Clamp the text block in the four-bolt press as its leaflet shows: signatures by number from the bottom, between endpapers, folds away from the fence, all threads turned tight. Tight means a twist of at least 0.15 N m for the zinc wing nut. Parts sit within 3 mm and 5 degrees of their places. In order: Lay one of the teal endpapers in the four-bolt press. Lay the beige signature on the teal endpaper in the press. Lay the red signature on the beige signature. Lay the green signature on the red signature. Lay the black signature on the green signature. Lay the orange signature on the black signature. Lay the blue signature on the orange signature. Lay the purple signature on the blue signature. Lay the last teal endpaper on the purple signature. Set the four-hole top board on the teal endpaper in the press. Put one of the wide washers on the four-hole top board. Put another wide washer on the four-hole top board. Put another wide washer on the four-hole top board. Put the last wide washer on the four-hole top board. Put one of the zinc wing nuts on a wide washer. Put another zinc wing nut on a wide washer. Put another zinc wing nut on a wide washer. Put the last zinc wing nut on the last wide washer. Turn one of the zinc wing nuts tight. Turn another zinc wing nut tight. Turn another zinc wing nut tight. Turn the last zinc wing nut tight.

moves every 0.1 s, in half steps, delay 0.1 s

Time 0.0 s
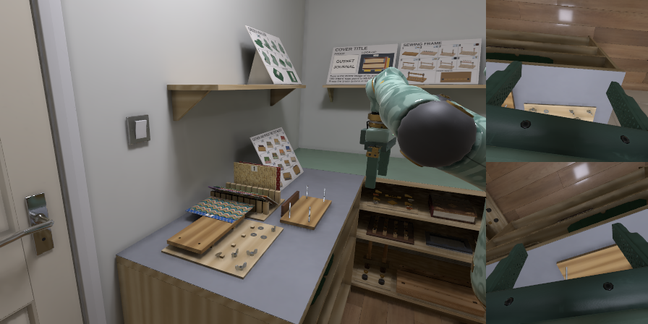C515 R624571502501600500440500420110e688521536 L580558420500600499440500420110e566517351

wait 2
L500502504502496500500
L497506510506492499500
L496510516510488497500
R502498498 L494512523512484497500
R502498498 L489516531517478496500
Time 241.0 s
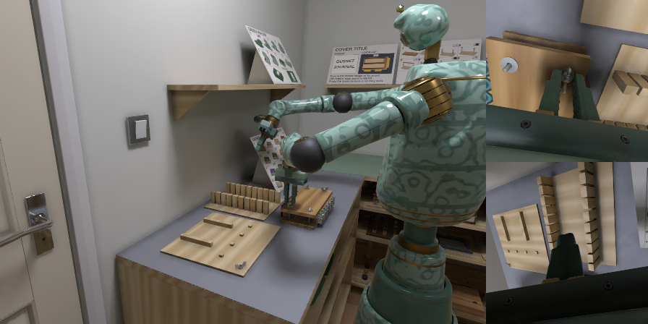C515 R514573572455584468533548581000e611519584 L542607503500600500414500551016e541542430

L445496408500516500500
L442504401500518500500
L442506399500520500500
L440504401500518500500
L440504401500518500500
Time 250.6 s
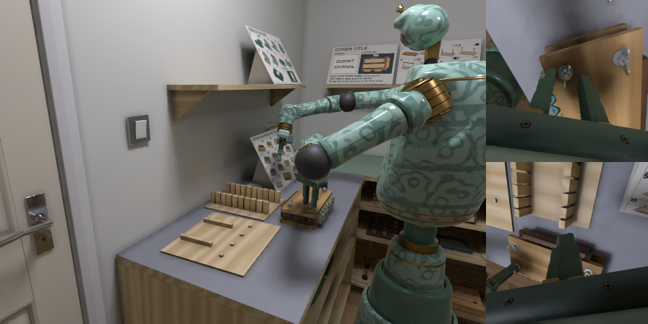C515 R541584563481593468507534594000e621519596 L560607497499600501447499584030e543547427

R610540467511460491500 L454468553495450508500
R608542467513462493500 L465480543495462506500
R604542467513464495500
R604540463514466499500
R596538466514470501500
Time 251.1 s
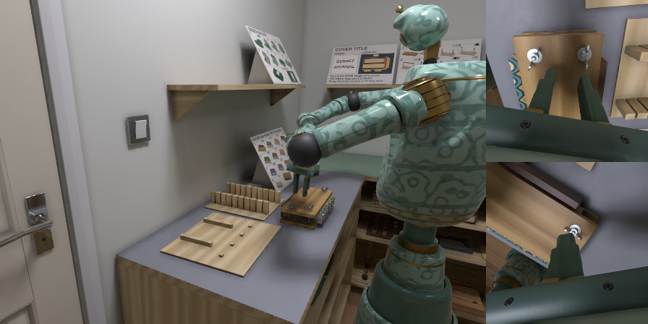C515 R570595555497597475475523594000e631519604 L552601506494600498427497568030e540542437

R560526480508482501500
R523510492
hold
hold
R500498500
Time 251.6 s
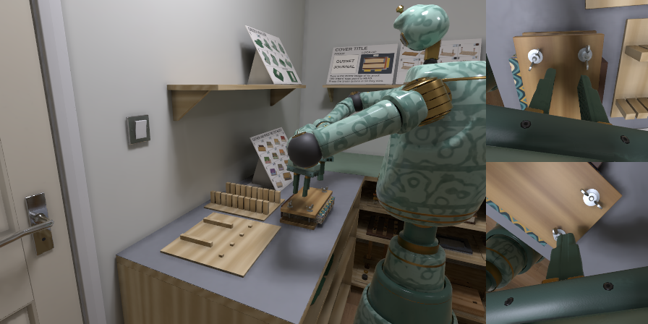C515 R583601551499598481462517591000e634519606 L552601506493600498427497568030e540542437

hold
R519510494512506497500 L491510511502494496470
R556530484533520495500 L471526529505486488500
R560532480534524498500 L469528531505486488500
R533516489520514500500 L482514516503492494500
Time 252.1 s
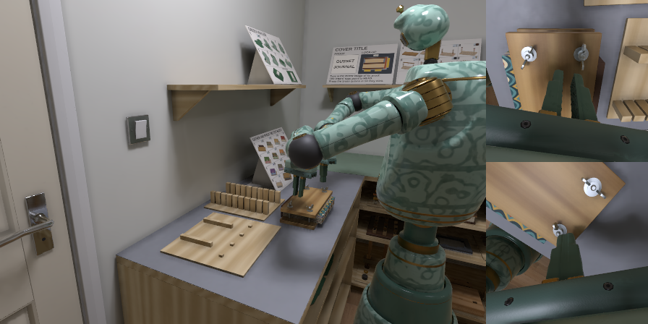C515 R590604549500600496470504595000e630519603 L548605510499600499422499563000e541544439

hold
hold
hold
hold
R491502475 L505504476
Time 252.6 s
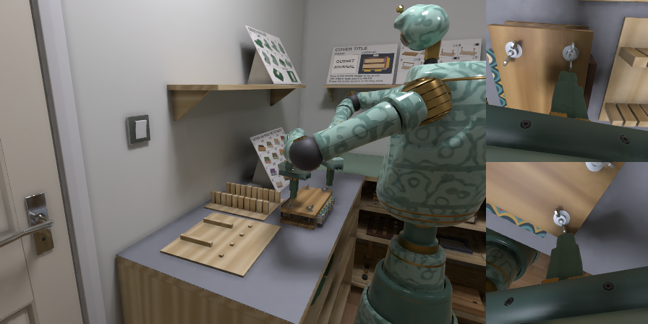C515 R592606548500600501474499596000e629519602 L547606511500600500421500562000e541545439

R483506454 L509512455
R486518460 L506524458
R490528481 L500532478
R480522496 L488522485
R465506504 L472508483
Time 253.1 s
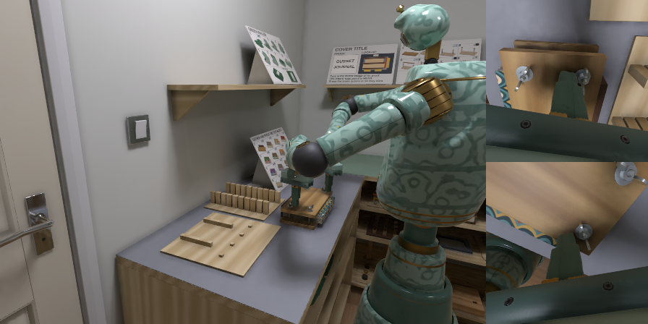C515 R588610541500600501474499596000e623524596 L547611503500600500421500562000e542547431

R462500516 L459500488
R469500531 L456498501
R487498545 L463498526
R507498549 L475498546
R530500537 L501498550
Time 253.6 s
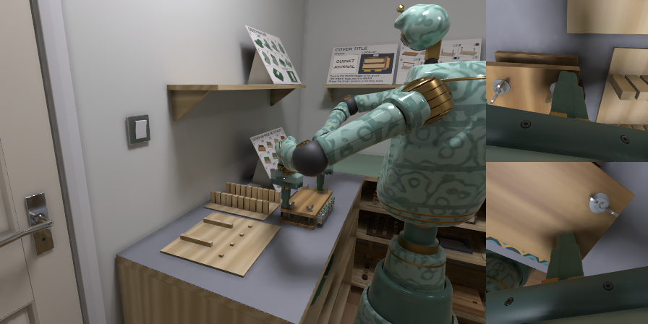C515 R583610549500600501474499596000e625523599 L538612506501600500421501562000e542546434

R546500521 L524498543
R551500497 L541498528
R547500477 L551500509
R528500459 L548500485
R509500449 L538500464
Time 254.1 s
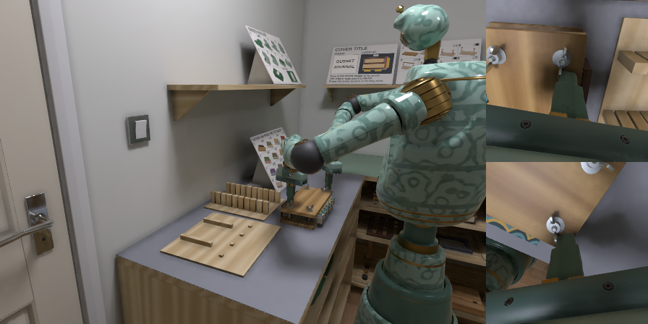C515 R593610549500600501474499596000e630523602 L546612512500600500421500562000e543547440

R485498450 L519500452
R468498462 L497500449
R453500485 L472500459
R451500505 L457500473
R461498528 L452500497
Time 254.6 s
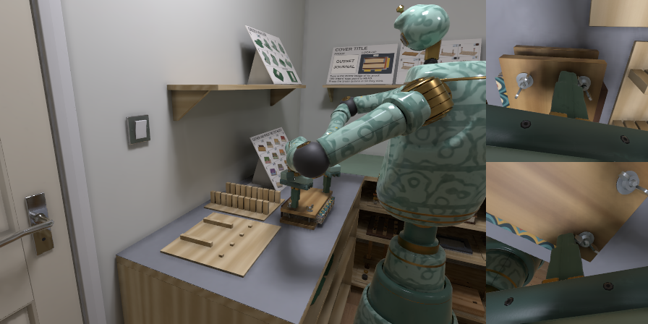C515 R586611541500600501474499596000e622525596 L546612501500600500421500562000e542547430

R475498544 L454498519
R497498550e522486522 L468498539
R519500546e529486527 L487498549
R539500530 L511498547
R549500513 L532498538
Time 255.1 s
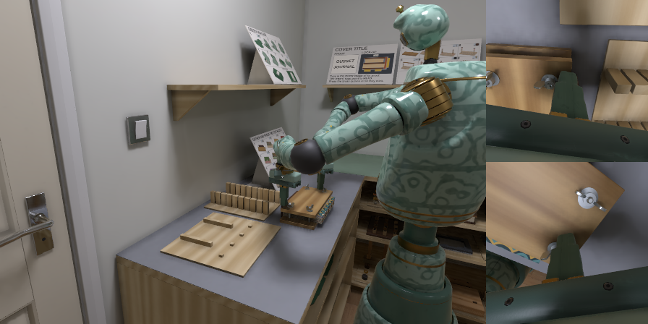C515 R584611551500600500474500596000e626523599 L538612508500600500421501562000e542546435

R549500489 L546500521
R539500470 L552500499
R521500454 L545500475e505512476
R501500448 L532500459
R479498456 L509500453
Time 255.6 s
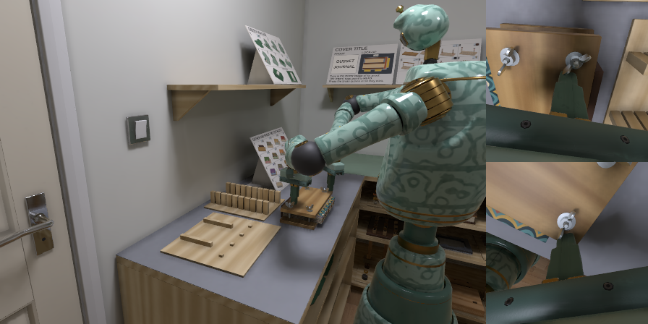C515 R593611545500600501474499596000e628523601 L549612509499600500421499562000e543548438

R461498470 L487500452
R452498493 L466500464
R452498513 L452500481
R466500535 L451500507
R485500549 L459500528
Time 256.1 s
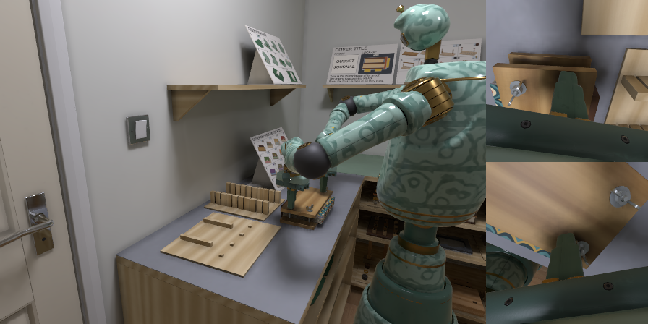C515 R583611543501600501474499596000e622524596 L541612501500600500421500562000e542546429

R507500551 L475498544
R526500543 L495498550
R542500521 L520498540
R546498503 L535498528
R533496495 L531494515
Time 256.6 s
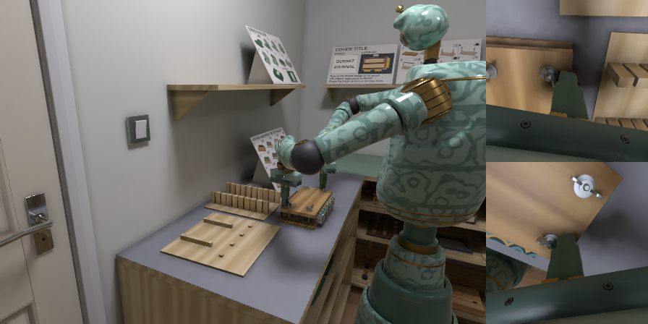C515 R589611551500600501474499596000e629523602 L541612511500600500421500561000e542547439

R513490495 L515488506
R502474498 L504474498
R500462496500500500530 L500464496500500500530
R497474490 L503474488500498500500
R492492481 L504492480
